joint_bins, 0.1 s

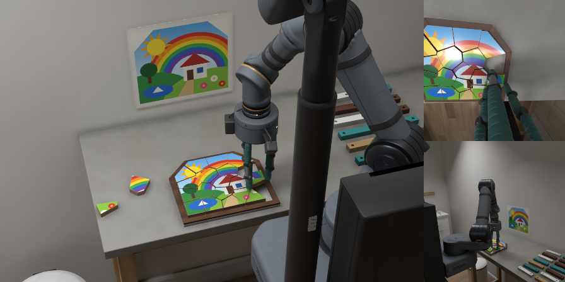R joints 51 -91 28 117 -11 41 -17, 411 89 823, 0 0 -100, 72 -69 0, 47. Torso joints 675. Base. Camera -728 488 1947, 74 -19 -64, -27 -96 -2

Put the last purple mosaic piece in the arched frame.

128 128 129 128 128 126 129 74 128 128 128 128
